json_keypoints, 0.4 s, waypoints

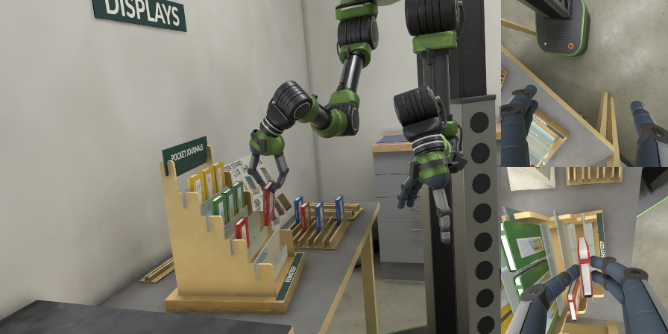R 543 164 262, 3 -14 -99, -87 48 -10, 9, tips 0 -12 145, 12 14 146, -12 14 146. L 281 463 206, 0 -26 -97, -1 97 -26, 126, tips 0 75 145, 12 -74 147, -12 -74 147. Base. Camera 793 1304 504, -18 -97 -16, -97 20 -11
{"right": {"points": [539.2, 181.3, 380.5, 555.8, 157.0, 263.2, 530.2, 171.0, 260.4], "thumb": [0.0, -12.3, 144.7], "index": [11.5, 14.1, 146.2], "middle": [-11.5, 14.2, 146.0]}, "left": {"points": [281.0, 494.3, 321.6, 281.0, 533.6, 186.7, 281.7, 392.5, 224.8], "thumb": [0.0, 75.2, 145.4], "index": [11.5, -74.1, 146.5], "middle": [-11.5, -74.1, 146.5]}, "base": [0.0, 0.0, 0.000]}

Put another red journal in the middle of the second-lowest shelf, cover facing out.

{"right": {"points": [550.1, 218.2, 371.4, 579.2, 192.5, 257.5, 561.9, 201.4, 252.8], "thumb": [0.0, -3.7, 141.0], "index": [11.5, 6.4, 143.6], "middle": [-11.5, 6.7, 143.5]}, "left": {"points": [281.2, 494.2, 321.6, 281.0, 533.4, 186.7, 281.8, 392.3, 224.8]}, "base": [0.1, 0.1, 0.000]}
